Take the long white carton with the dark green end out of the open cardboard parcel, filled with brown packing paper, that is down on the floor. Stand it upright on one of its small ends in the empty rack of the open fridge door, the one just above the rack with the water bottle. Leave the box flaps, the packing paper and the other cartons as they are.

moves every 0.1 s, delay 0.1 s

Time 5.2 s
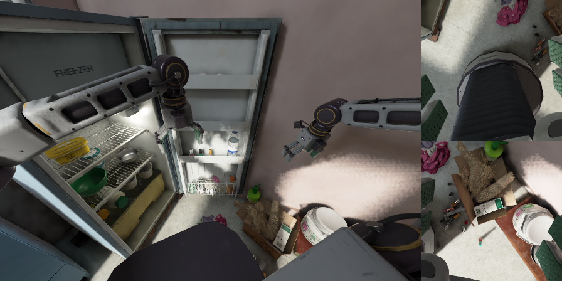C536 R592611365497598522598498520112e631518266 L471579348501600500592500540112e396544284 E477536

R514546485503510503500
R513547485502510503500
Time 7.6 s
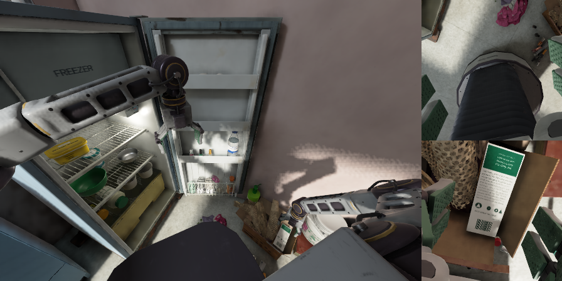C536 R614737347499600499574500432084e626590300 L471579348500600500592500540112e396544284 E477536

hold
hold
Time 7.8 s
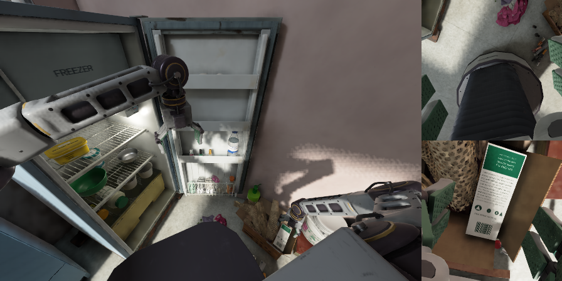C536 R614739347499600500574500433084e625592300 L471579348500600500592500540112e396544284 E477536

hold
hold
hold
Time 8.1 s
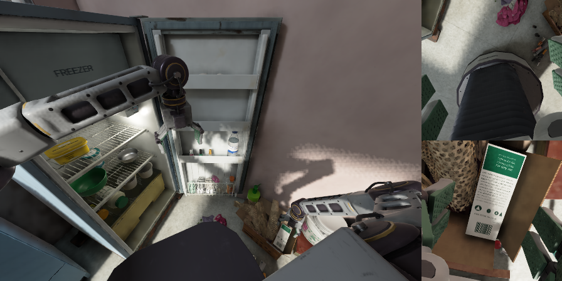C536 R614739347500600500574500433084e625592300 L471579348500600500592500540112e396544284 E477536

R500497499
R500496499
hold
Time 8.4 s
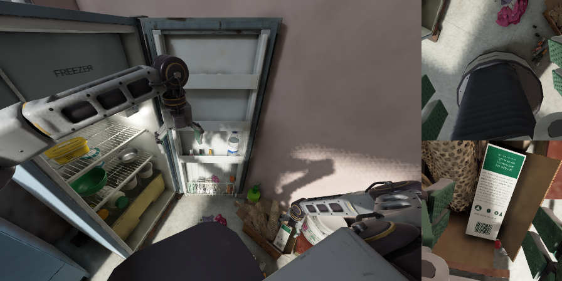C536 R614738347500600500574500433084e625592300 L471579348500600500592500540112e396544284 E477536

hold
R499500500500500500485
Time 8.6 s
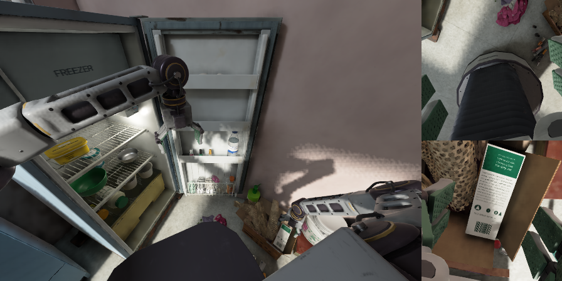C536 R615738347500600500574500433084e625591300 L471579348500600500592500540112e396544284 E477536

R499507499
R500515498
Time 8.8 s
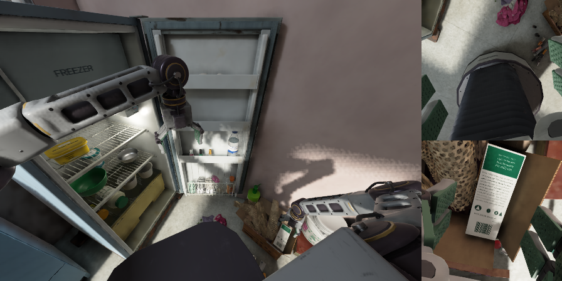C536 R614739347500600500574500433075e625592300 L471579348500600500592500540112e396544284 E477536

R500520498500499499500
R499522498
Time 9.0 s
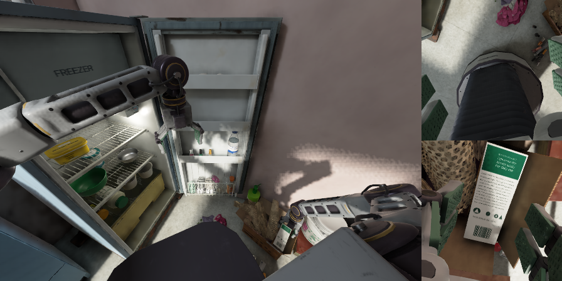C536 R615743346500600500574500433069e623595300 L471579348500600500592500540112e396544284 E477536

R499522498e485523503
R500522498e484523502
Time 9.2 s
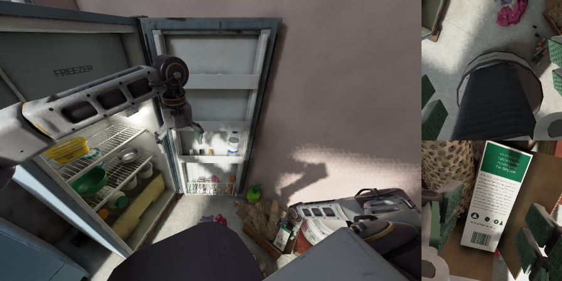C536 R614749346500600499574499433069e621600300 L471579348500600500592500540112e396544284 E477536

R499520500e484523500
R500517499e485521498
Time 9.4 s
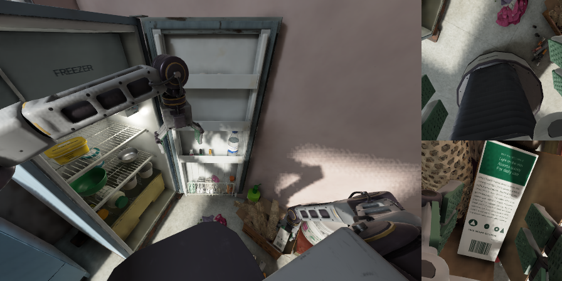C536 R614754346500600499574499433069e617605301 L471578348500600500592500540112e396544284 E477536

R500513499e486518498
R500510499e488514499
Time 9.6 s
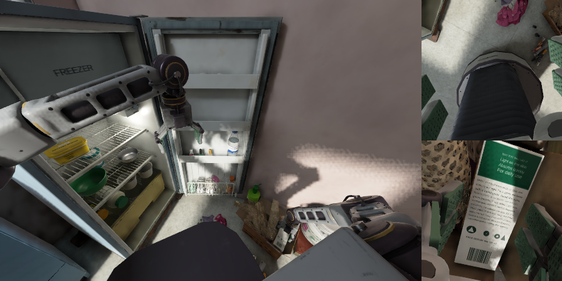C536 R615758346500600500575499433069e614609300 L471578348500600500592500540112e396544284 E477536

R500507500
R499505500
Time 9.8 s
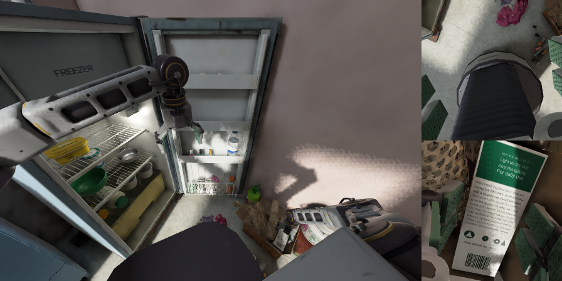C536 R615761346501600500575499433069e612612300 L471578348500600500592500540112e396544284 E477536

R498504501
R496504502
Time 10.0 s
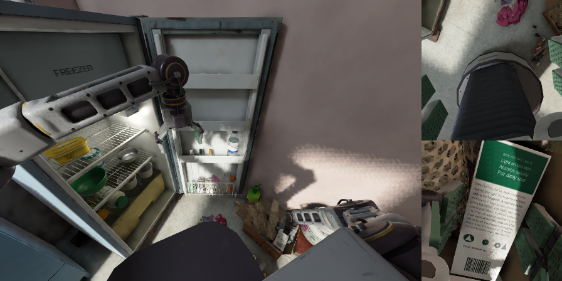C536 R615762346501600500575499433069e610614300 L471578348500600500592500540112e396544284 E477536

R496503503
R496503504
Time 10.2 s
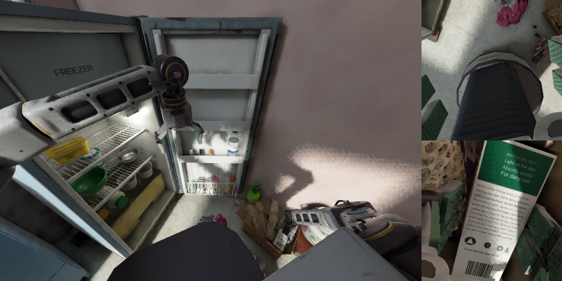C536 R614763346501600499575499433069e609616300 L471578348500600500592500540112e397544284 E477536

R497502502501500501500
hold
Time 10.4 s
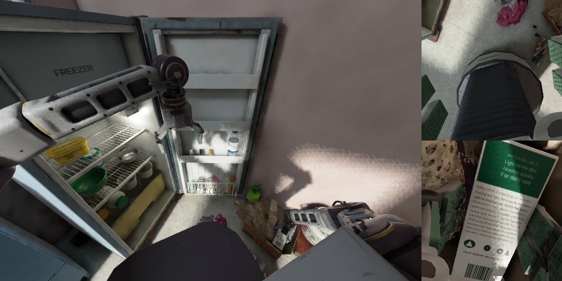C536 R613764347501600500575499433069e607617300 L471578348500600500592500540112e397544284 E477536

hold
R499497500500500500485
